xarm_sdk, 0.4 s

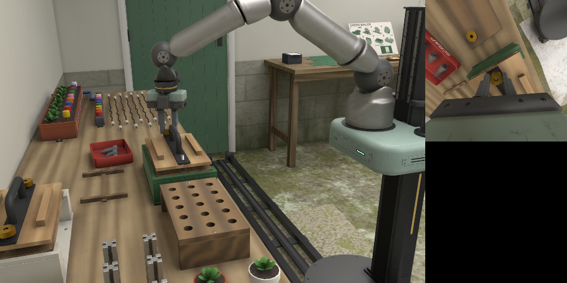R 681 -75 118, 0 0 -100, -90 44 0, 27. Camera 849 1090 486, -24 -91 -33, -96 26 -3
arm.set_servo_cartesian([680.8, -74.7, 118.2, -179.8, -0.2, -116.3])
arm.set_gripper_position(209)

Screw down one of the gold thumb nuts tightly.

arm.set_servo_cartesian([680.8, -74.4, 118.2, -179.8, -0.2, -137.4])
arm.set_gripper_position(163)
